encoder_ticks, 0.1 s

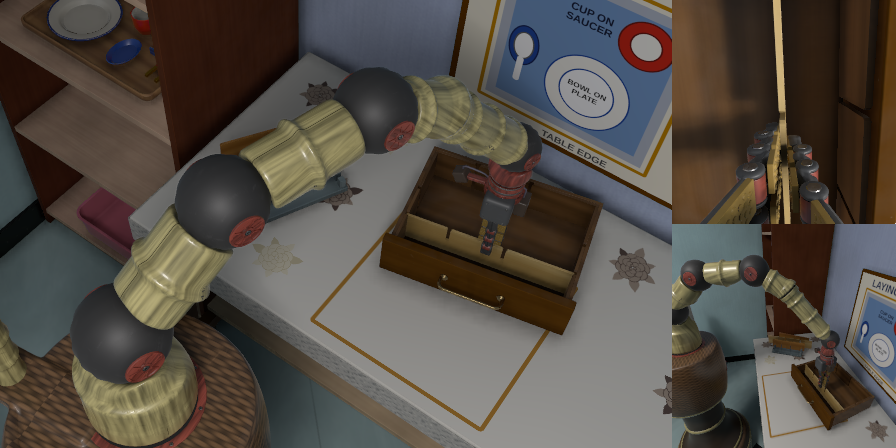R joints 27 46 27 63 0 43 59, 661 -316 73, 0 0 -100, -100 -7 0, 4. Torso joints 276. Base. Camera -355 -478 1471, 53 25 -81, 46 -88 3
2351,2574,2358,2767,2047,2540,2722,4,276,0,0,2048

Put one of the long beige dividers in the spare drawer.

2352,2579,2358,2764,2047,2539,2722,0,276,0,0,2048
